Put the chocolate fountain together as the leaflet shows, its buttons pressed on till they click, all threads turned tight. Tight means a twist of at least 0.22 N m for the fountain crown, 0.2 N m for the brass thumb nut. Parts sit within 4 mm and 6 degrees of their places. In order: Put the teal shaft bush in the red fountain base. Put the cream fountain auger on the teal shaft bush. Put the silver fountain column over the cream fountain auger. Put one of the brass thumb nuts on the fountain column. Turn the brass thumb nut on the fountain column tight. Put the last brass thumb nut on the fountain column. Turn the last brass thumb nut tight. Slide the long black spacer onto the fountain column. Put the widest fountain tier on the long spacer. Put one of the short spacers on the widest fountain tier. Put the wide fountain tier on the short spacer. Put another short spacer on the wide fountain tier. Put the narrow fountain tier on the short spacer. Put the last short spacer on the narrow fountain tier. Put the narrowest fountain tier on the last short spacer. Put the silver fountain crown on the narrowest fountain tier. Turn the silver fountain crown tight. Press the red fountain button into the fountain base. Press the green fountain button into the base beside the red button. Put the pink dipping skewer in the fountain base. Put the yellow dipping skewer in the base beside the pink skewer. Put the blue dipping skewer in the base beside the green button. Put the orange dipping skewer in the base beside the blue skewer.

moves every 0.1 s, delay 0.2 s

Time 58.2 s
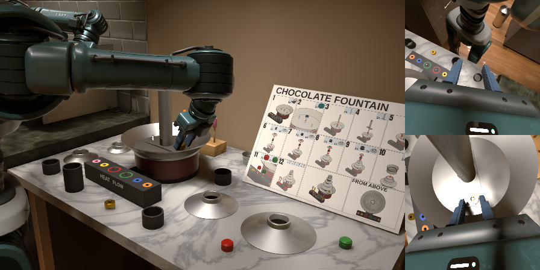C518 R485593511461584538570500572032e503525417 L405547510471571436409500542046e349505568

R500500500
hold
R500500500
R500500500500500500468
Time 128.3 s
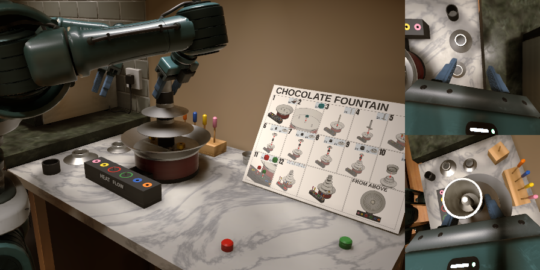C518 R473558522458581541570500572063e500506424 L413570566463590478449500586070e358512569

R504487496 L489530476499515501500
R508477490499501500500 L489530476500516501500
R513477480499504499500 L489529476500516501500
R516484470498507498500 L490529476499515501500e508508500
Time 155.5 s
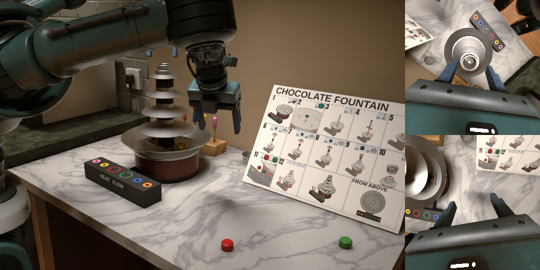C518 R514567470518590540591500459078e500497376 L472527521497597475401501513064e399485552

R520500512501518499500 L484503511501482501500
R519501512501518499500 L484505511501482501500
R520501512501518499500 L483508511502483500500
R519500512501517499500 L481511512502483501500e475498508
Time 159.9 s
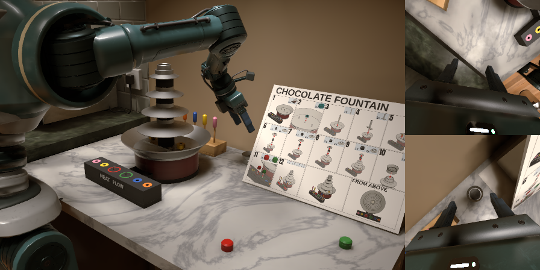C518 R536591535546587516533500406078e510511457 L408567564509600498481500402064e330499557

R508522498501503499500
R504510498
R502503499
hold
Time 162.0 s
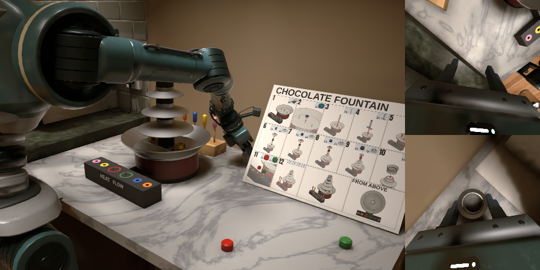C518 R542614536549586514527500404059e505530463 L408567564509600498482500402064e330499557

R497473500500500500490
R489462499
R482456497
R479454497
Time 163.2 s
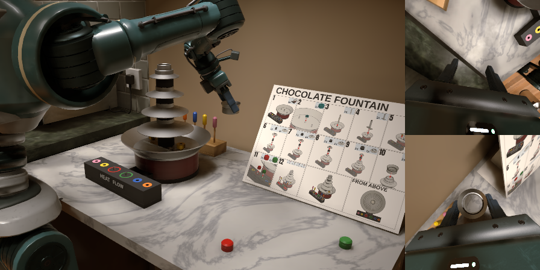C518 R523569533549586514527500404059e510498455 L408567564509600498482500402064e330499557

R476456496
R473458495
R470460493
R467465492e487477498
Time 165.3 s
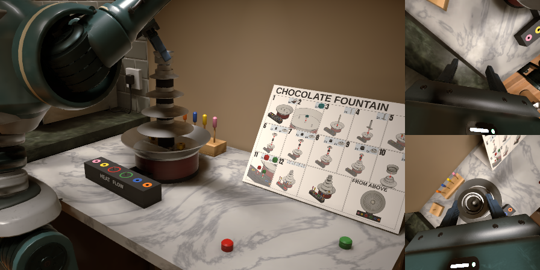C518 R475532521548586513527500404059e496474455 L409567564509600498481500402064e330499557

R500506500
R500506500
hold
R500502500
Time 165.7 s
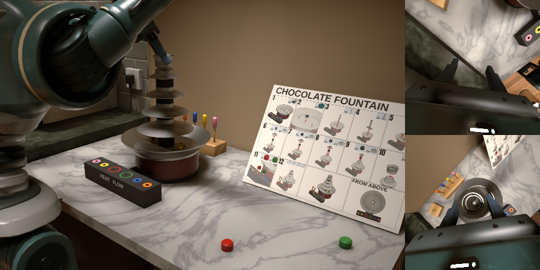C518 R475535521549586513527500404059e496475456 L408567564509600498482500402064e330499557

hold
hold
R500502500500499501513
hold
R500502500500500500500
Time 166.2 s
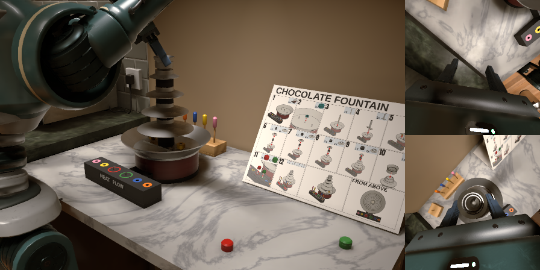C518 R475535521549586513527500404059e496475456 L408567564509600498482500402064e330499557

R500500500
R500500500499500502500
R500500500498500507500
R499501500497500512500
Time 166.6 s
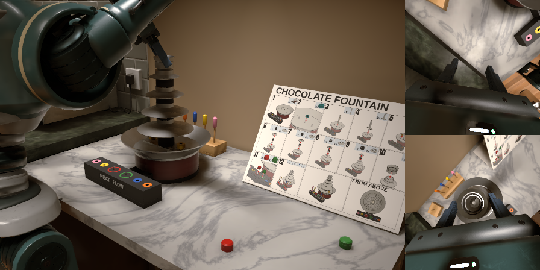C518 R475535521547587513527500404072e496475456 L408567564509600498482500402064e330499557

R499501500496500515500
R499501500495500516500
R499501500495500516500
R498501499496500516500
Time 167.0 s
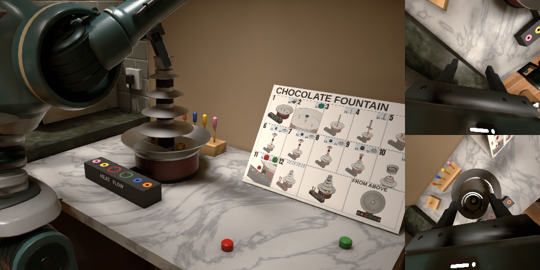C518 R475536521531595509527500404072e500478454 L408567564509600498481500402064e330499557

R498501499496500516500
R499500500496500514500
R499501500497500510500
R499500500499500505500
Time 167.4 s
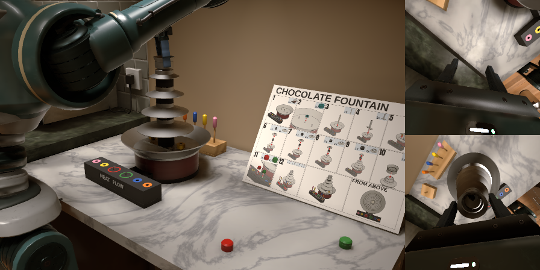C518 R474536521505600501527500404072e506485453 L409566564509600498481500402064e330499557

R500500499500500502500
hold
R500500500
hold
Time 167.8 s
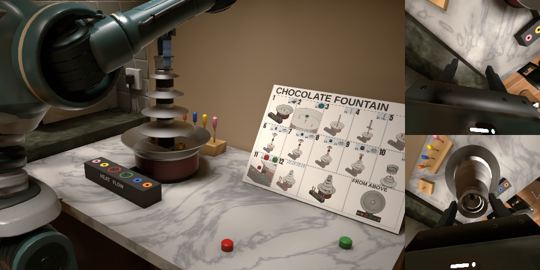C518 R474536520499600501527501404072e507487452 L408567564509600498482500402064e330499557

R500500500500500500496
R500500500
hold
R500501500
R500501500499489500500
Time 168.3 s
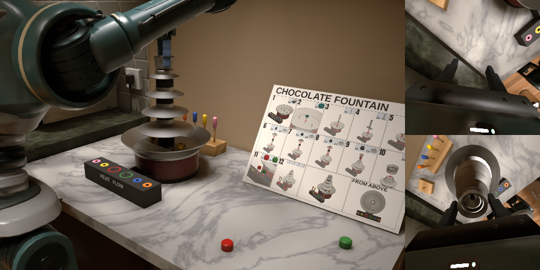C518 R474536521499600501527501404068e507487452 L408567564509600498482500402064e330499557

R500501500499468500500
R500500500500454500500e501505503
R500500500500450500500
R500500500500449500500
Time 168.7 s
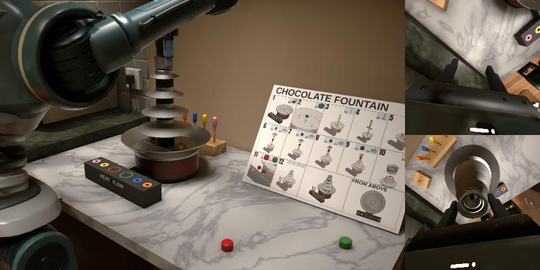C518 R474536521499600500549500413068e507488453 L408567564509600498482500402064e330499557

R500500500500449500500
R500500500500450500500
R500500500500450500500
R500500500500449500500
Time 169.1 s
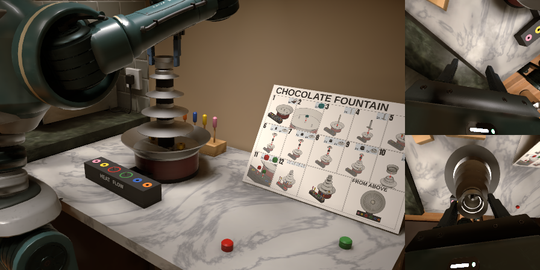C518 R474536521500600500598500480068e508492454 L408567564509600498481500402064e330499557

R500501500499449500500
R500501500499450500500
R500500500500450501500
R500500500500450501500e501503500
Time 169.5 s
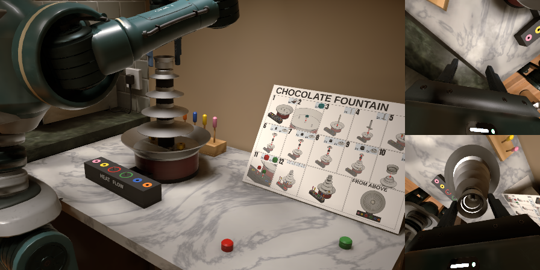C518 R474536521500600500584500554068e509496455 L408567564509600498481500402064e330499557

R500500500500449500500
R500499500500449500500e500500500
R500500500499449500500e499495499
R500500500499449500500
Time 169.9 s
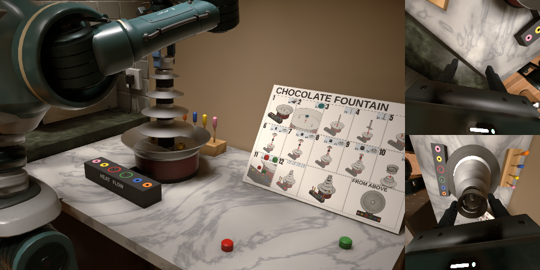C518 R474536521500600500522500597068e509497455 L408567564509600498482500402064e330499557

R500500500500449500500
R500500500500450500500
R500500500500450500500e500496498
R500500500499449500500
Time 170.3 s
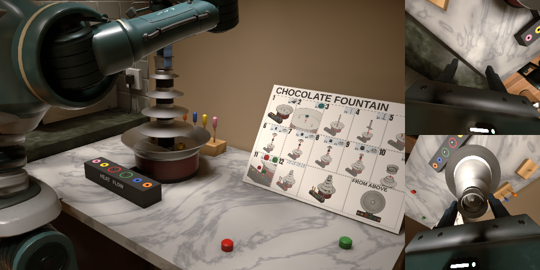C518 R474536521500600500456500590068e509497456 L408567564509600498482500402064e330499557

R500500500499449500500e500500500
R500500500500450501500
R500500500500449501500
R500501500500461500500
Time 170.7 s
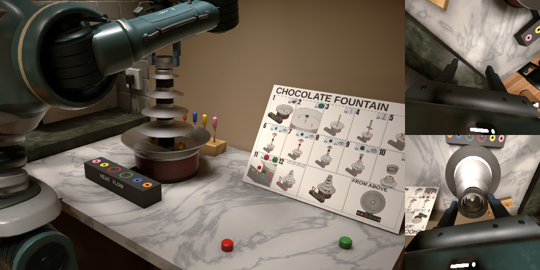C518 R474536521500600500403500524068e509497455 L408566564509600498482500402064e330499557

R500500500500482499500
hold
hold
hold
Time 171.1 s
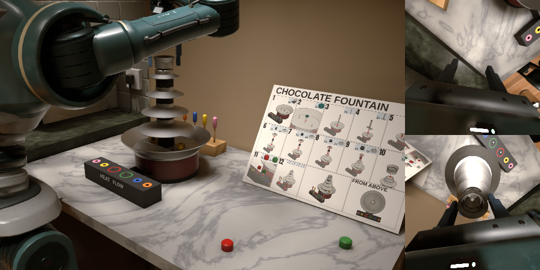C518 R474536521500600501402500479068e509499456 L408567564509600498482500402064e330499557

R500500500500500500488
hold
hold
hold
R500500500500512500500
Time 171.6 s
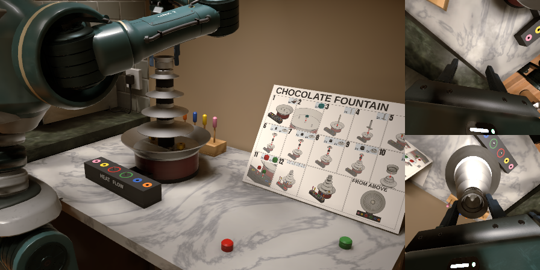C518 R474536520500600501402501479059e509499456 L408567564509600498482500402064e330499557

R500500500500534500500
R500500500500548500500
R501500500500552500500e499491497
R501500500500553500500
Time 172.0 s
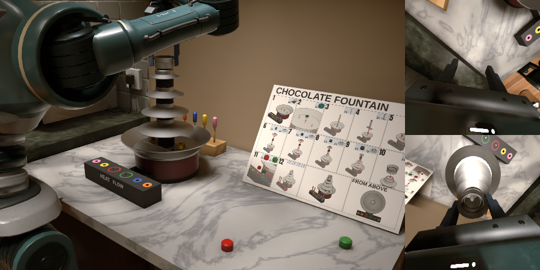C518 R473536520500600500402500522059e509498456 L408567564509600498482500402064e330499557

R501500500501553500500
R501500500501553500500
R501500500500552500500
R501500500500553500500
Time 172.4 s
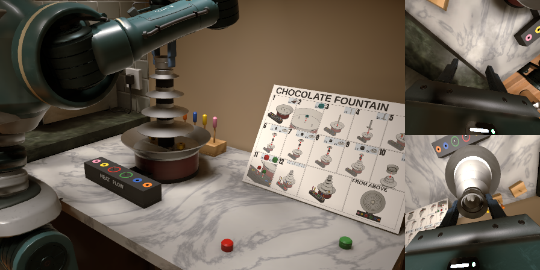C518 R473536520500600500448500586059e508494455 L408567564509600498482500402064e330499557

R501500500501553499500e498489497
R501500500501553499500
R501500500501552500500
R500499500501553500500
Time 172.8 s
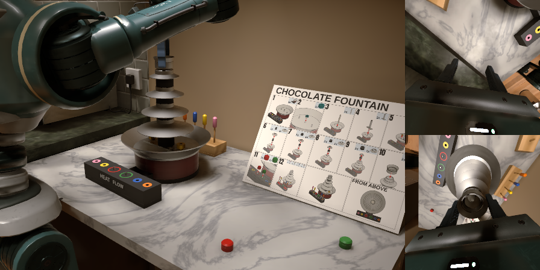C518 R474536521500600500526500597059e508490454 L408566564509600498482500402064e330499557

R501499500501553500500
R500499500501553499500e496488497
R500499500500553499500
R500499500500552500500
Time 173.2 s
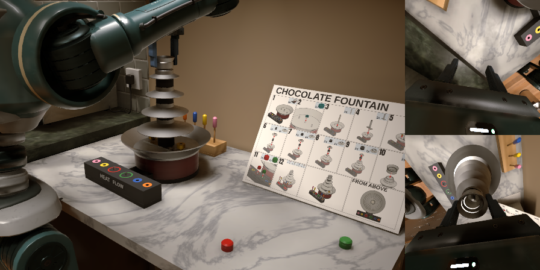C518 R474536521500600500588500548059e507487453 L408567564509600498482500402064e330499557

R500499500501552500500
R500499500500553499500e495488497
R500499500500553500500
R500499500500553499500
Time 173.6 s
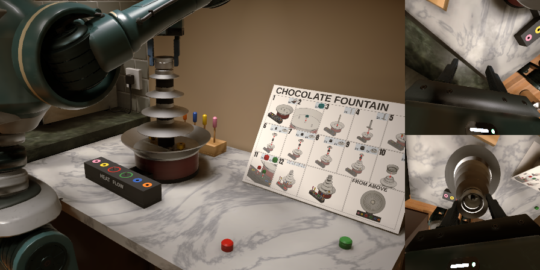C518 R474536521500600500596500470059e505483452 L409567564509600498481500402064e330499557

R500499500500553499500
R500499500500552500500e492486497
R500499500500553500500
R500499500500552499500
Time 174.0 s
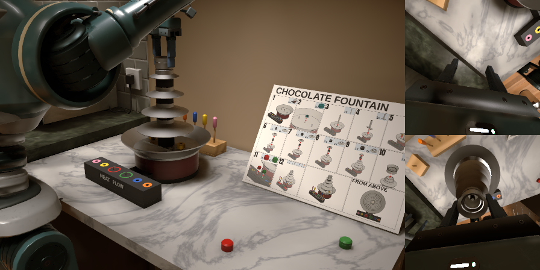C518 R474536521500600500554500416059e503479451 L409567564509600498482500402064e330499557

R500499500500552499500
R500499500500553500500
R500499500500553500500
R500499500500541500500
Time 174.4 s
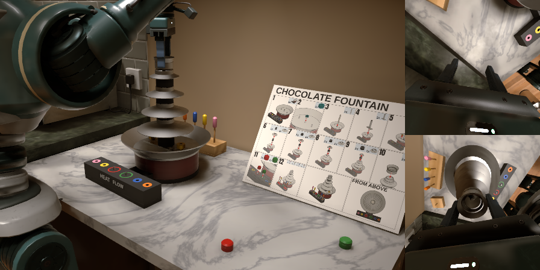C518 R474537521500600500477500403059e500473450 L409567564509600498481500402064e330499557

R500498500500519500500
hold
hold
R500498500500500500510
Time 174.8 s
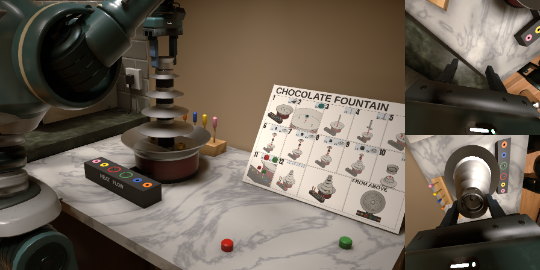C518 R474537520500600500435500424059e497470449 L408567564509600498482500402064e330499557

R500498500500500500509
hold
R500501500500500500500
hold
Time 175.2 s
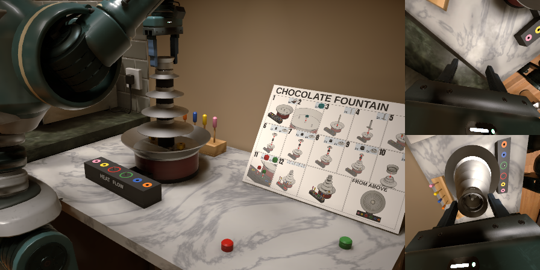C518 R474536521500600500435500424068e497470449 L408567564509600498482500402064e330499557

R500502500
R499502500500496500500
R500502500500478500500
R500501500500459500500
R500500500500451500500e507509501
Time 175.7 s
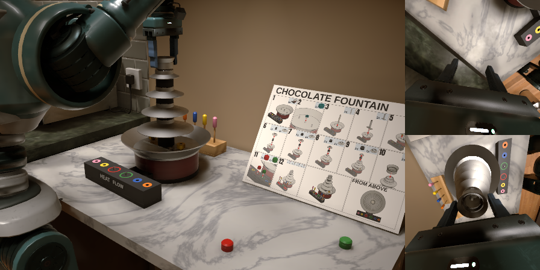C518 R474537521500600500447500415068e498471450 L408567564509600498482500402064e330499557

R500500500500449500500
R500499500500449500500
R501500500500449500500
R501500500500449500500
